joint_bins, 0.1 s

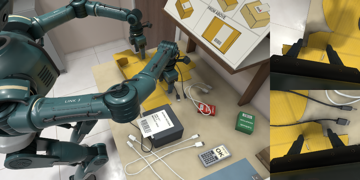R joints 95 24 -101 67 98 -80 39, 586 -142 22, 4 5 -100, 5 -100 -5, 70. L joints 93 25 -96 71 93 -81 49, 573 132 22, 6 -5 -100, 5 -100 5, 70. Torso joints 265. Base. Camera 295 -613 624, 19 63 -75, 93 -37 -8

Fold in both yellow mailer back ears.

126 127 128 127 127 129 129 161 126 126 128 127 127 129 129 162 128 128 128 128
